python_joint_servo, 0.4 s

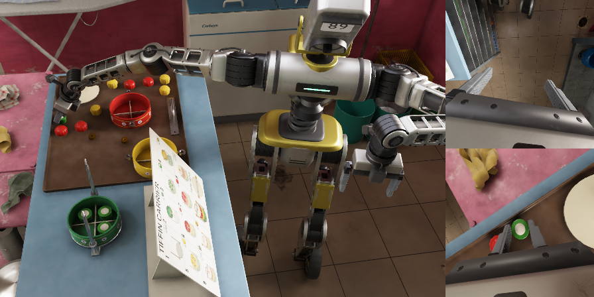R joints 115 112 -136 32 -86 43 22, -9 -876 32, -4 -49 -87, -100 8 0, 35. L joints 108 41 -89 113 -73 97 -107, 379 137 265, 0 0 -100, 0 100 0, 110. Torso joints 468. Base. Camera 1161 -170 1189, -68 -6 -73, -12 99 3
right.servo_j([2.005, 1.957, -2.376, 0.560, -1.509, 0.742, 0.392])
right.gripper.move(0.035)
left.servo_j([1.880, 0.722, -1.547, 1.967, -1.268, 1.688, -1.874])
left.gripper.move(0.110)
torso.move(0.468)
base.move(0.000, 0.000, 0.000)

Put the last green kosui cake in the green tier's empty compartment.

right.servo_j([1.877, 1.981, -2.219, 0.644, -1.565, 0.780, 0.442])
left.servo_j([1.880, 0.723, -1.547, 1.967, -1.268, 1.688, -1.874])
